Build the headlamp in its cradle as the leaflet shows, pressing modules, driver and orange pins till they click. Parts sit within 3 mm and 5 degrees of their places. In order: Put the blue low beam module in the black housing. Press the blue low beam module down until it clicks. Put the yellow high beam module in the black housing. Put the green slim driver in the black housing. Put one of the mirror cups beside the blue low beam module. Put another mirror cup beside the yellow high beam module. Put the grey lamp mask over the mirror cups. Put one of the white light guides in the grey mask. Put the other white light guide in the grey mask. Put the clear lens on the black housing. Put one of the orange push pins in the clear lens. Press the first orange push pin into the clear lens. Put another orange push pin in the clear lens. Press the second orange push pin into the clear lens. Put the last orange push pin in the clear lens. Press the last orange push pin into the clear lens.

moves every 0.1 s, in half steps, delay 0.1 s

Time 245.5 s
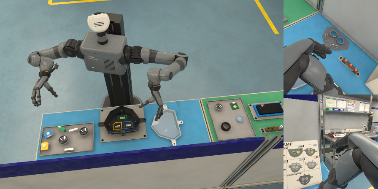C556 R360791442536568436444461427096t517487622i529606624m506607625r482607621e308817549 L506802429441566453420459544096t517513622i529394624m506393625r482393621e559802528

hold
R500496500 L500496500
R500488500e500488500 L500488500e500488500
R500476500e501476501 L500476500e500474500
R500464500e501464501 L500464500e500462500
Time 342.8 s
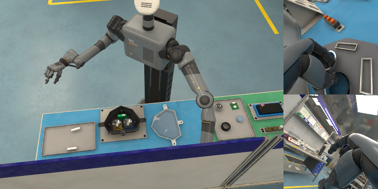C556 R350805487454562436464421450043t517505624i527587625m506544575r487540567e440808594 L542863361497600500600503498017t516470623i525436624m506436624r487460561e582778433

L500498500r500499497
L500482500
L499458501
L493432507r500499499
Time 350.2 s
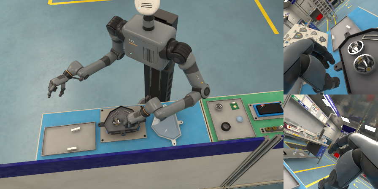C556 R360817463462576447436437456045t517505624i527588625m506544575r487540567e451823559 L484829420479597485592524531031t517477623i526429625m506430624r487460567e592809477

R531542412504520472500e486502431 L576472438485474519500
R534542412504520472500e473498438 L578472437485474519500
R534540412504520472500e462494440 L576472438486472521500
R532542414504520472500e452488441 L575472440485472522500
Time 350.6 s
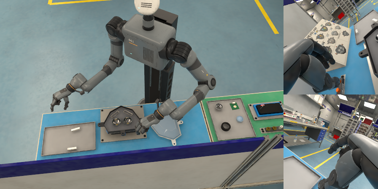C556 R367827444472584454418454466045t517505624i527588625m506544575r487540567e446823545 L500822406470591470580541544031t517477623i526429625m506430624r487460567e599805489

R529542414504520472500e446482438 L575472440484474521500
R531542412504520472500e446476432 L575472440485474519500
R532542414504518472500e448470428 L576472438486472521500
R532542414504518472500e452462424 L575474437486472521500
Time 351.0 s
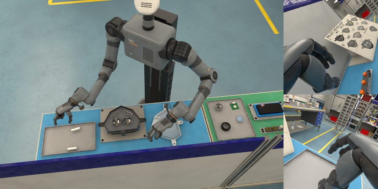C556 R374837425484590460406474478045t517505624i527588625m506544575r487540567e434818530 L517815393464581454562557553031t517477623i526429625m506430624r487460567e601804497

R532542414504520472500e457454417 L575474437485472519500
R531542415504518472500e466446412 L575472440485474519500e474522516
R527546423503516473500e473442417 L572472442485474519500e467526511
R524548435502514476500e483444426 L565476446486476518500e469524501
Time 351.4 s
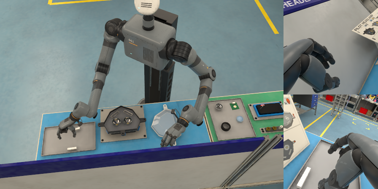C556 R382847406498593465400494492045t517505624i527588625m506544575r487540567e427806512 L533809379464570439541571557031t517477623i526429625m506430624r487460567e596807500

R513544461502510485500e497462449 L549482458488482514500e470524497
R506538486e505484476 L534486472492486510500e473520497
R504524499 L516492488496492504500e483512499
L504496499e493504501
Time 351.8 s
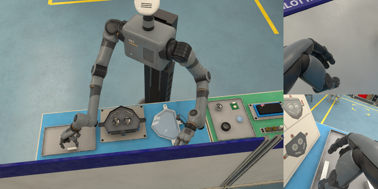C556 R384856399504594466400504498045t517505624i527588625m506544575r487540567e427801504 L543805370466562430527578556031t517477623i526429625m506430624r487460567e591811499

Le499500501
hold
R500502500
R499514499
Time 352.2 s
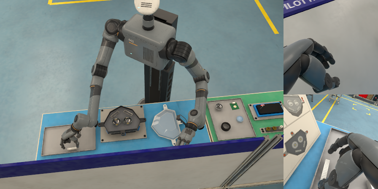C556 R384856399504594466400504498045t517505624i527588625m506544575r487540567e427801504 L544805370466562429527579556031t517477623i526429625m506430624r487460567e591811499

R497526500
R499530501
R499528501
R499516501
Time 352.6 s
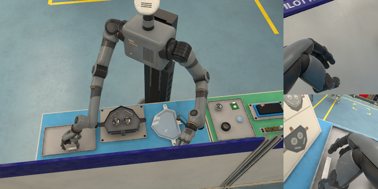C556 R384861399504594466400504498045t517505624i527588625m506544575r487540567e428801503 L543805371466562429527579556031t517477623i526429625m506430624r487460567e591811499

R500504500
hold
Rt500502500i500497500
Rt500507500i499492500
Rt500511500i499488500
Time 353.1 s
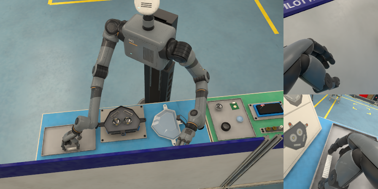C556 R384863399504594466400504498043t517505624i527586625m506544575r487540567e428800503 L544805371466562429527579556031t517477623i526429625m506430624r487460567e591811499

Rt500510500i499488500
Rt500503500i500499500
Rt501504500i500494499m500500499r500500499
Rt502512499i499487498m500500497r500500497
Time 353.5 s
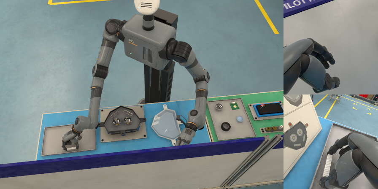C556 R384863399504594466400504498034t516511624i527580625m506544575r487540567e428800503 L544805371466562429527579556031t517477623i526429625m506430624r487460567e591811499

Rt502518498i499480496
Rm500500497r500500497
Rt502521497i498479496m500500497r500500497
Rm500500497r500500497
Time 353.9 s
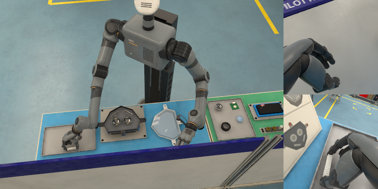C556 R384863399504594466400504498032t516512624i526578625m506544571r487540563e428800503 L544805370466562429527579556031t517477623i526429625m506430624r487460567e591811499

Rm500500497r500500497
Rm500500497r500500497
R500496500
R500478500m500500497r500501497
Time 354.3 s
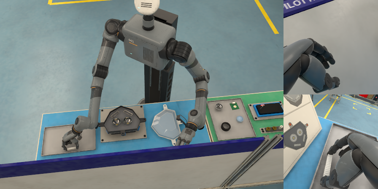C556 R384862399504594466400504498032t515512624i526578625m506544567r487540559e428801503 L544805370466562429527579556031t517477623i526429625m506430624r487460567e591811499

R501456501
R510432508500492500500e473510530
R519418515500482500500t504520497m500501498r500501499e467516544
R540424526500466500500e470526560
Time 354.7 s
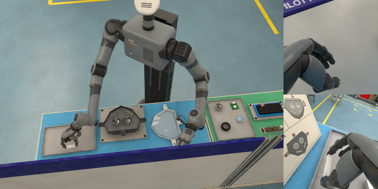C556 R386849401506594466400503492032t515513623i526578625m506544565r487542557e424803509 L544805370466562429527578556031t517477623i526429625m506430624r487460567e591811499

R556442538500452500500
R566466543503444500500
R568482541501442499500
R569492540501440499500
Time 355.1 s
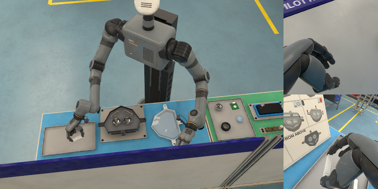C556 R400840409518594471411503455033t515512623i526578625m506545563r487542557e419809524 L544805371466562429527579556031t517477623i526429625m506430624r487460567e591811499

R569496543501440499500e473506563
R569496543501442499500e471498557
R570496541501442499500
R573496541501440499500
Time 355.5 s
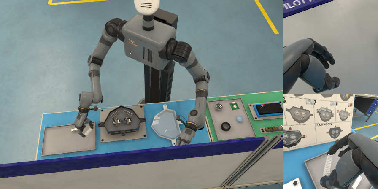C556 R416839419528594482438504421033t515512623i526578625m506545563r487542557e414809536 L543805371466562429527579556031t517477623i526429625m506430624r487460567e591811499

R570496541500440497500
R570496541500442497500t505520497r500501500
R570496541501442499500
R573496541501440499500
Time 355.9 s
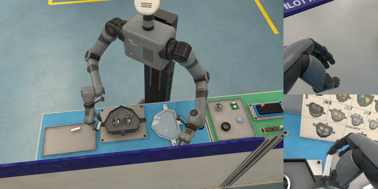C556 R431838429533594496477504403033t516512623i526578625m506545563r486543556e409807543 L544805371466562429527579556031t517477623i526429625m506430624r487460567e591811499

R573494541500440497500
R572494540500442497500
R572494540501442499500
R573494541501442499500
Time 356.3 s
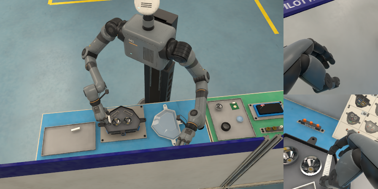C556 R447837438532594511521504402033t517512623i526578625m506545563r486543557e404803543 L544805371466562429527579556031t517477623i526429625m506430624r487460567e591811499

R572496540501442499500
R573496539500442497500
R575496540500442497500
R572500540501444499500
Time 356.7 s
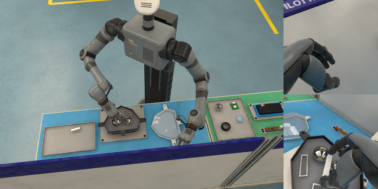C556 R462836448525594523560504420033t517512623i526578625m506545563r486543557e403801538 L544805371466562429527579556031t517477623i526429625m506430624r487460567e591811499

R563508537501448499500
R542524522501466499500
R518532508501486499500
R506522503
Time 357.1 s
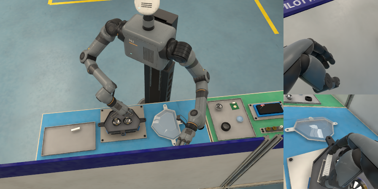C556 R471841453518594530578505438033t517512623i526578625m506545563r486543557e405801532 L544805370466562429527578556031t517477623i526429625m506430624r487460567e591811499

hold
hold
hold
R499512499
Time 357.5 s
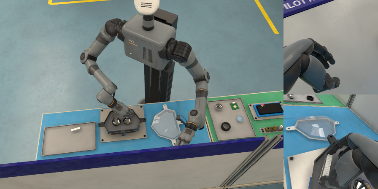C556 R471842453518594530578504438033t517512623i526578625m506545563r486543557e405801533 L544805371466562429527579556031t517477623i526429625m506430624r487460567e591811499

R499524499501502499500
R500526500t502520497
R500520500t502515498i499484497
R500512500t501505500i500495500
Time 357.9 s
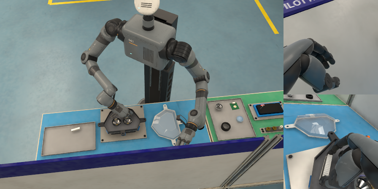C556 R471846453519593531578504437033t516512623i526578625m506545563r486543557e406803533 L543805371466562429527579556031t517477623i526429625m506430624r487460567e591811499

Rt501500500i500501500
Rt500499500i500502500
Rt500499500i500502500 L499500499
Rt500498500i500502500
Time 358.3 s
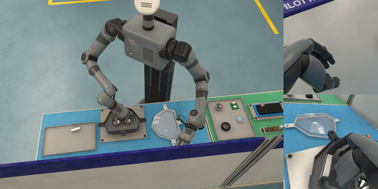C556 R471847453519593530578504437036t517510623i527580625m506545563r486543557e406803533 L544805371466562429527579556031t517477623i526429625m506430624r487460567e591811499

R500502503t500494500i501506500m500499502r500499502
Rt500494500i501507500m500499505r500499505
Rt500495500i501507500m500500506r500499505
Rt499500500i500503500m500500506r500499505
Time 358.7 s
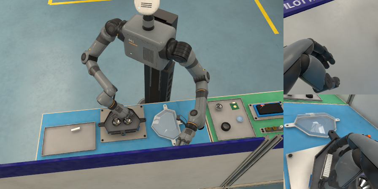C556 R471847453519593530578504437045t517504623i527587625m506544568r487542561e406803533 L543805370466562429527579556031t517477623i526429625m506430624r487460567e591811499

Rt500501500i500500499m500500506r500499505
Rt500502500i500498500m500499505r500499504
Rr500499503
R500500500
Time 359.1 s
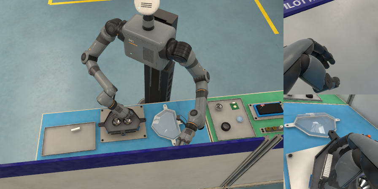C556 R471847453519593530578504437043t517506623i527587625m506544574r487540566e406803533 L543805370466562429527579556031t517477623i526429625m506430624r487460567e591811499

hold
R500498500
R500486500
R500470500
R500458500
R499452501
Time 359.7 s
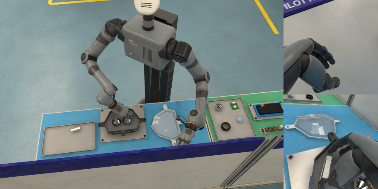C556 R471843453519593530578504437043t517506623i527586625m506544574r487540566e405801533 L543805370466562429527579556031t517477623i526429625m506430624r487460567e591811499

R500458500
R500470500
R500484500
hold
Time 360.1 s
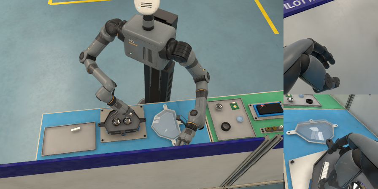C556 R471835453519593530578504437043t517506623i527586625m506544574r487540566e404800532 L543805370466562429527579556031t517477623i526429625m506430624r487460567e591811499

hold
hold
B500500502
B500500510
B500500521
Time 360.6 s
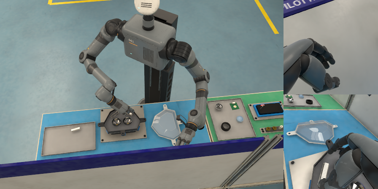C556 R472834453519593531578504438043t517506623i527586625m506544574r487540566e404800531 L545805371467562429527579556031t517477623i526429625m506430624r487460567e592811500

L503500500 B500500533
B500500543
R503500500 L504500502 B500500552
R503500500 B500500559
